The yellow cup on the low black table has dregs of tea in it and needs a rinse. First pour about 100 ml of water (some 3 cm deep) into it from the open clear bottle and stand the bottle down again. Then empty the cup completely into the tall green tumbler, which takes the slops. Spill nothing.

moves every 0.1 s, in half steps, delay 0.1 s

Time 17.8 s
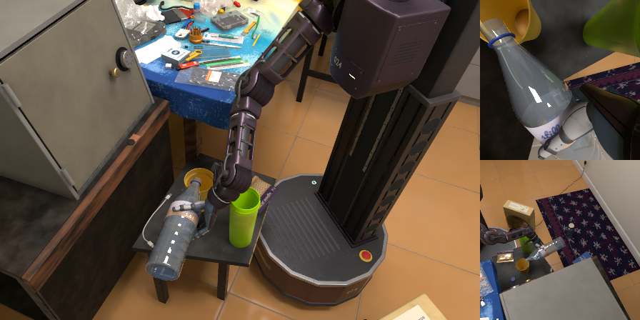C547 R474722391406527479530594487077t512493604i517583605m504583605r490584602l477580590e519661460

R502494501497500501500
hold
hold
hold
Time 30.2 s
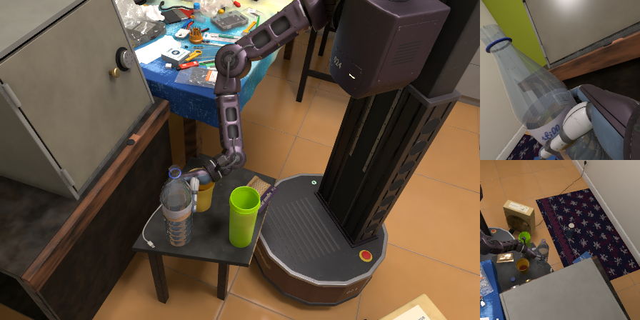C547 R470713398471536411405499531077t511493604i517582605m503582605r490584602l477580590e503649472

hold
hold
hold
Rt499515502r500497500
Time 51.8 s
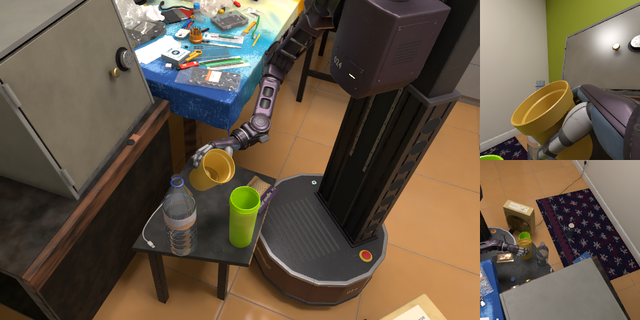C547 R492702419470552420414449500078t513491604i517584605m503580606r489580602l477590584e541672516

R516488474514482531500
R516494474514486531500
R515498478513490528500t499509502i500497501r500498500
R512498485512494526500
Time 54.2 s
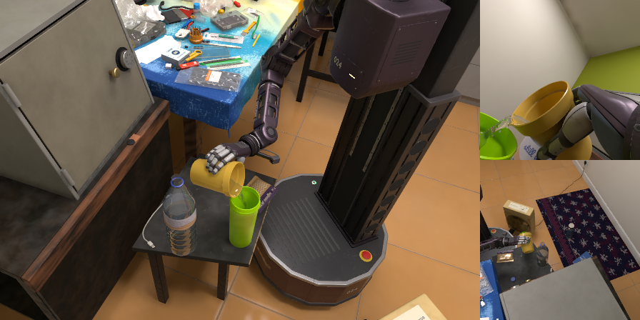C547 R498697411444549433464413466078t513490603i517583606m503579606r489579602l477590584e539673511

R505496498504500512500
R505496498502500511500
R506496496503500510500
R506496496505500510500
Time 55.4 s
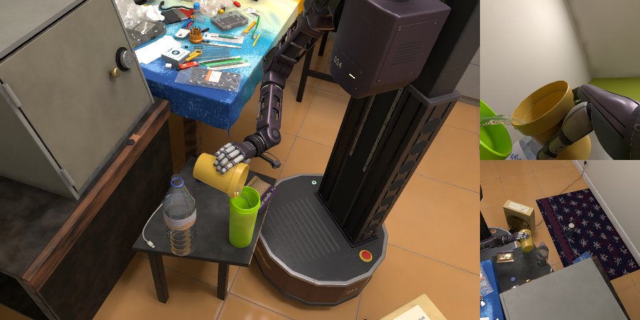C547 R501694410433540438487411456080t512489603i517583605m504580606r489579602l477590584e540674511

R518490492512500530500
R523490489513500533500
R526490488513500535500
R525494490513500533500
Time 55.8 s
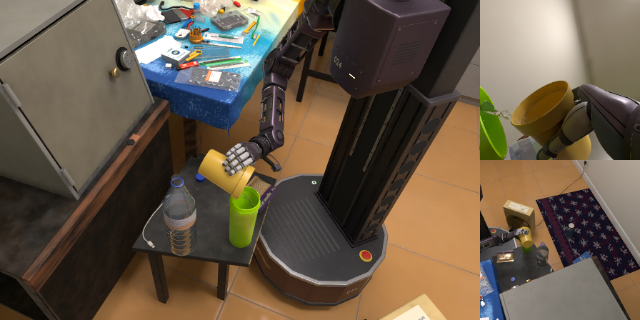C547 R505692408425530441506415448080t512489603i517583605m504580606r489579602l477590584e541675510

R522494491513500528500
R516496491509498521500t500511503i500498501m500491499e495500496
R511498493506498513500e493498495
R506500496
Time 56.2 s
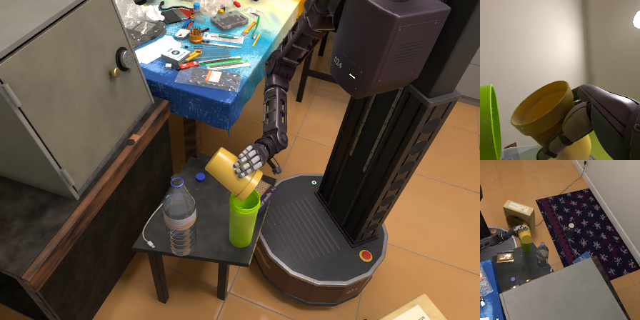C547 R509690407420520443523422441080t513489603i517585605m504580606r489579602l477590584e541675509

hold
R501500498500500500500
hold
hold
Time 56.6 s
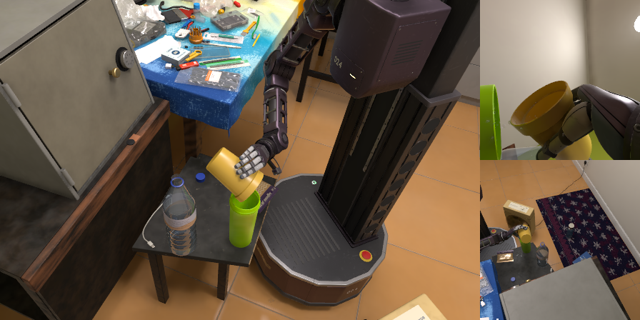C547 R509690406420520443523423441080t513489603i518585605m504580606r489579602l477590584e541675509

hold
hold
R497500501498500495500
R490502503494500487500
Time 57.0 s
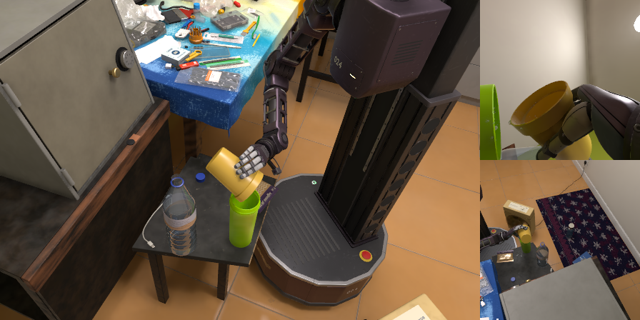C547 R509690406421520443522422442080t513489603i518585605m504580606r489579602l477590584e541675509

R483504506491500479500
R478506509489500472500
R472508511486500463500
R470512512483500455500
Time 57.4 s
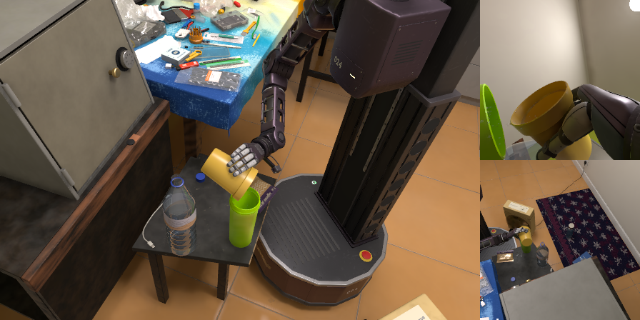C547 R505692408426531440506414449080t513489603i518585605m504580606r489579602l477590584e540674510

R471516510479500452500
R473520509480502450500
R476520508481502448500
R479518509478500449500e491494507
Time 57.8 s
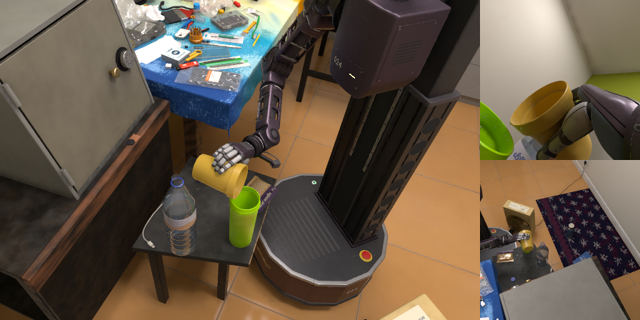C547 R500696410437544436477411461080t513489603i518585605m504580606r489579602l477590584e539674510

R482514508478500449500
R483514506480500450500
R488512504480500450500
R490510505480502450500
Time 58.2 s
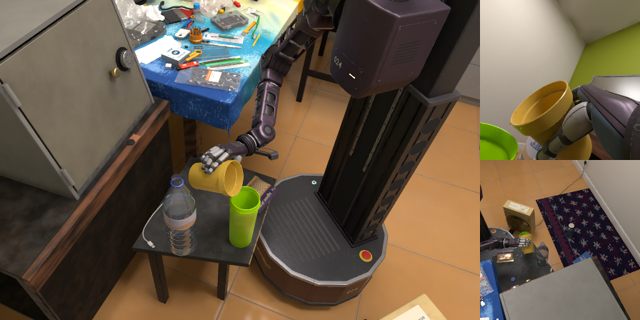C547 R496699412456553428446420475080t513489603i518585605m504580606r489579602l477590584e538673512

R486504514479506452500
R483500523479514454500
R483504528478520456500
R483512530477526457500
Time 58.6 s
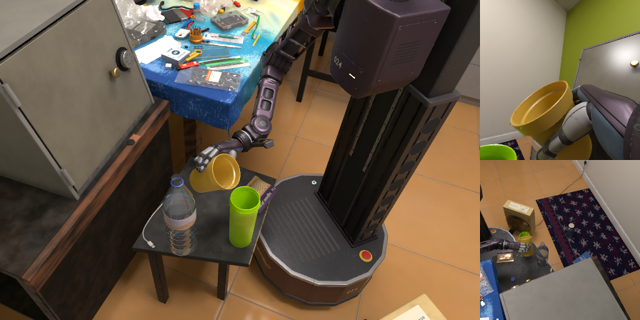C547 R494700416470553421420441491080t513489603i518585605m504580606r489579602l477590584e539672514

R483520530476528461500
R481526529475528463500e517506500
R482532532473530464500
R481538534472532466500
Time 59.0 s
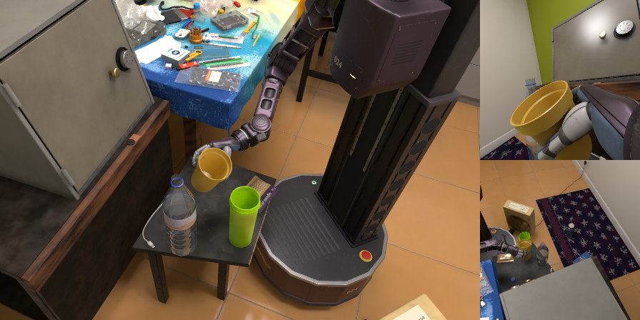C547 R490704422468547418407467517080t513489603i518585605m504580606r489579602l477590584e544673515

R481548534471534470500
R481562534472536472500
R480582535477534481500
R481598534483530487500
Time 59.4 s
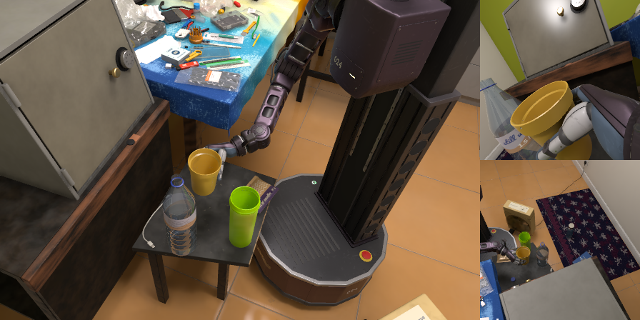C547 R485716430457537418411494544080t513489603i518585605m504580606r489579602l477590584e550676512

R484600526492520493500
R490588515497512497500
R495574509
R499560504
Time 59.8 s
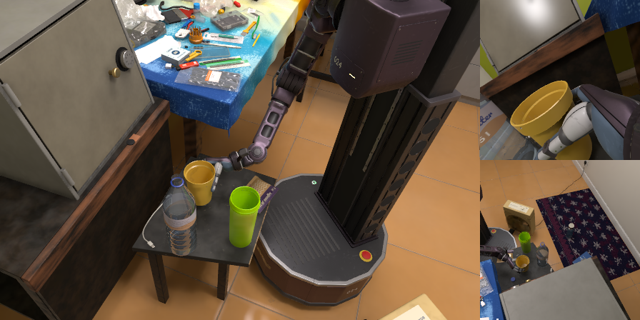C547 R482735435448534422417500556080t513489603i518585605m504580606r489579602l477590584e551680500

R499544502
R500532500
R500516500
hold
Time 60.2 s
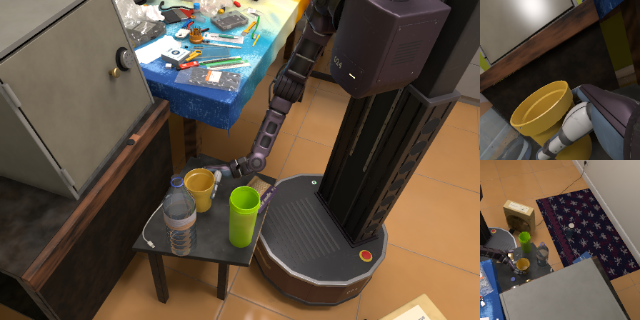C547 R482744435447534422417500556080t513489603i518585605m504580606r489579602l477590584e548681491

hold
hold
hold
Rt500505502i500498501m500495500r500499500
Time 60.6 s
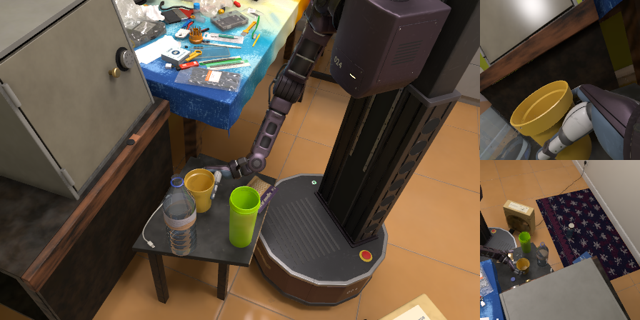C547 R482744435447534422417500556080t513489603i518585605m504580606r489579602l477590584e548681491

Rt499500500i500499500m499500500r500500501
Rt500498499i500502500m500502500r500502500l500502498
Rt500497498i500504499m500504500r500505500l500504497
Rt500492496i500510495m500516496r500514497l500509493
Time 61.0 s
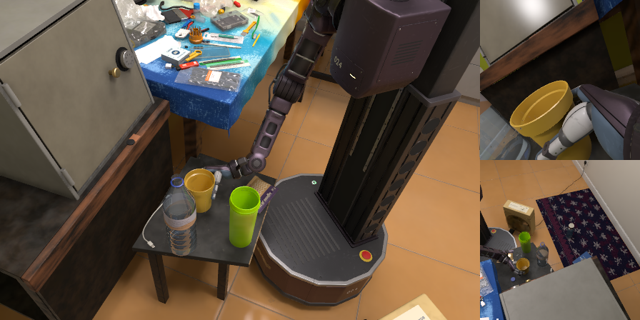C547 R482744435447534422417500556080t513486602i518587605m503582606r489580602l477591583e548681491

Rt498492495i500509495m500515495r500515496l500505497
Rt500498498i500509495r500513496l499500500
Rt500501500i500507496l500498502
R502494501t501495497i500514490m500511492r501511492l499506494
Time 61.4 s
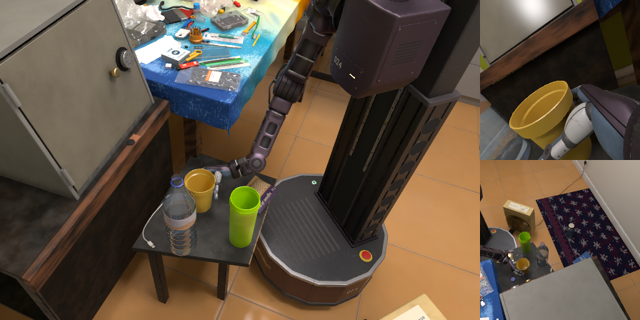C547 R482744435447534422417500556080t512480599i518595601m503597601r489598598l476596580e548681491

R503482503t500489491i500514490r500513489l498510489
R504470506t499490491i500511491m500509493r500511491l498508491e506498541
R506460507t500495494i500508493m500506495l499503496
R507450509t500498497i500506494l499502498
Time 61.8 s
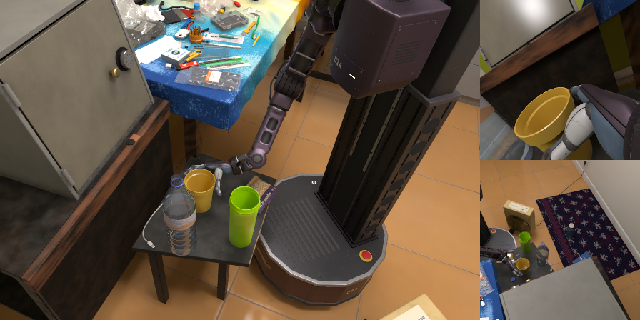C547 R482740436447534422417500556080t512470591i517606595m503608593r489610588l475604571e549680496

R507436511i500504495
R507426511i501503495
R508416514i501503496e514484561
R508414514i501503496l500501499e507482556
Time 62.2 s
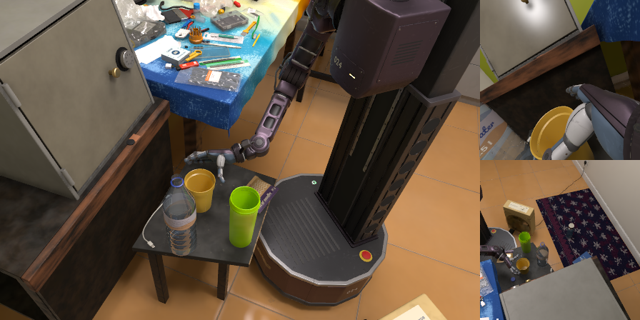C547 R484726439448535422417500556080t512469589i518610591m503611591r489611588l474605570e554679507

R507422511i500500499
R504438506
R502456505
R503474503
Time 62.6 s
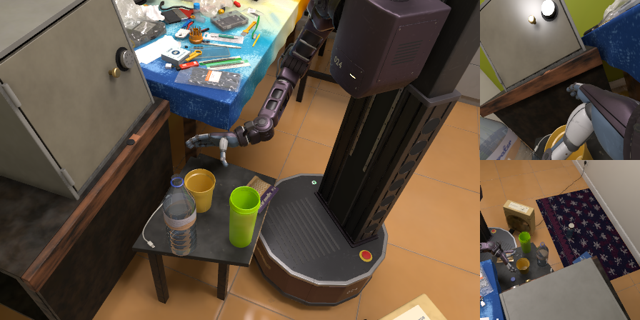C547 R485711441447534422417500556080t512469589i518611590m503611591r489611588l474605570e555675517

R502490501
hold
hold
hold
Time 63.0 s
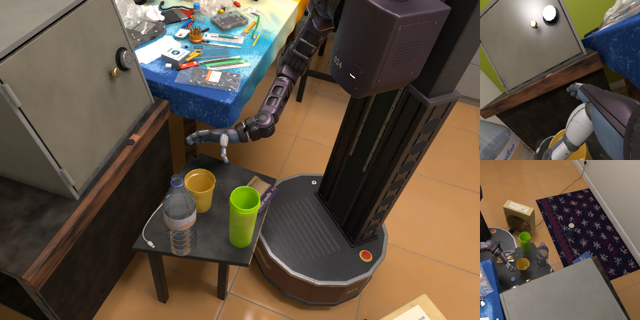C547 R485709442447534422417500556080t512469589i518610590m503611591r489611588l474605569e555674519

hold
hold
hold
hold
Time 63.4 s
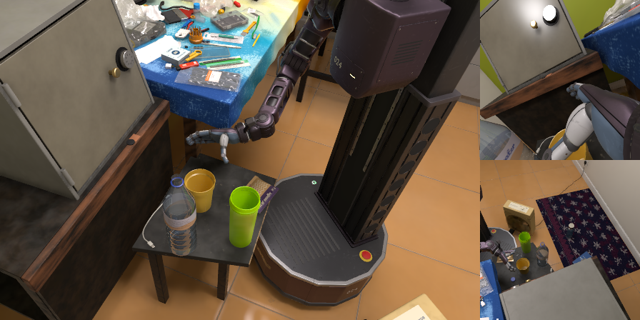C547 R485709442447534422417500556080t512469589i518610590m503611591r489611588l474605569e555674519

hold
hold
hold
hold
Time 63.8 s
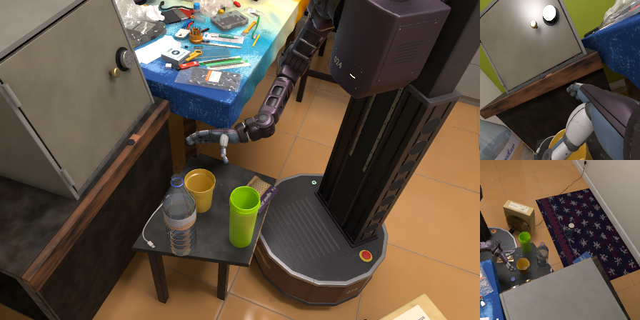C547 R485709442447534422417500556080t512469589i518610590m503611591r489611588l474605569e555674519

hold
hold
hold
hold
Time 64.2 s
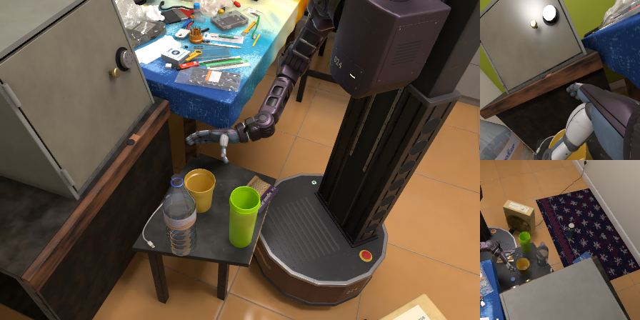C547 R485709442447534422417500556080t512469589i518610590m503611591r489611588l474605569e555674519

done
